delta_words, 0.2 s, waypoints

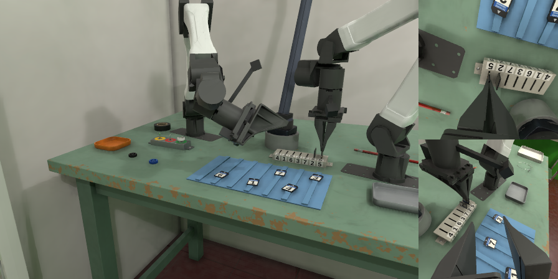R 162 174 672, 87 48 -12, 6 -34 -94, 50. L 288 252 720, 0 100 0, -89 0 45, 1. Camera 298, -1 30 95, 100 2 0

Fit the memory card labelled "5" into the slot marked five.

R right 0 tipaway 0 L left 1 down 7 near 2 tipaway 0 close 1
